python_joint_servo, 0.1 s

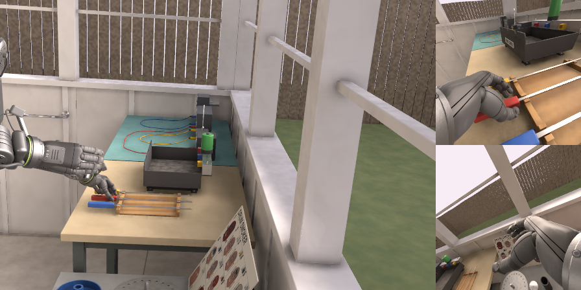R joints -25 64 23 122 103 -30 41, 462 -284 397, 24 91 -34, 97 -26 0, 64, tips 13 1 105, 18 78 106, 3 78 105, -10 78 102, -23 79 90. L joints -11 11 -6 94 -37 -63 123, 429 339 29, 55 1 -84, 1 -100 0, 28, tips 13 -20 104, 20 -62 105, 5 -60 104, -8 -34 55, -18 -33 50. Torso joints 931. Base. Camera 695 -1350 753, 6 96 -29, 100 -4 7
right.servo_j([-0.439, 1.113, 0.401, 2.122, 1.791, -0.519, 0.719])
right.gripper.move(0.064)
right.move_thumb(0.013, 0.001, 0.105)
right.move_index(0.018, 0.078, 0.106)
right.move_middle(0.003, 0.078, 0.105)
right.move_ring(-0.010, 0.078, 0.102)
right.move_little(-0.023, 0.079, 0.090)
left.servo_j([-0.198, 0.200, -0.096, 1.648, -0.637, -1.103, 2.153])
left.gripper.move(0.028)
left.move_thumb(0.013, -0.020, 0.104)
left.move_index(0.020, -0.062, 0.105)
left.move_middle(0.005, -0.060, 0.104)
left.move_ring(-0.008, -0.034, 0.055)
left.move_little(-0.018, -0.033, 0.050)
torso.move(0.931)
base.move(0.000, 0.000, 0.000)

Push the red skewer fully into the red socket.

right.gripper.move(0.065)
right.move_index(0.018, 0.077, 0.106)
right.move_middle(0.003, 0.077, 0.105)
right.move_little(-0.023, 0.080, 0.090)
left.servo_j([-0.197, 0.199, -0.097, 1.639, -0.641, -1.096, 2.159])
left.gripper.move(0.031)
left.move_thumb(0.013, -0.017, 0.105)
left.move_index(0.020, -0.061, 0.105)
left.move_middle(0.005, -0.062, 0.105)
left.move_ring(-0.008, -0.034, 0.056)
left.move_little(-0.017, -0.033, 0.050)
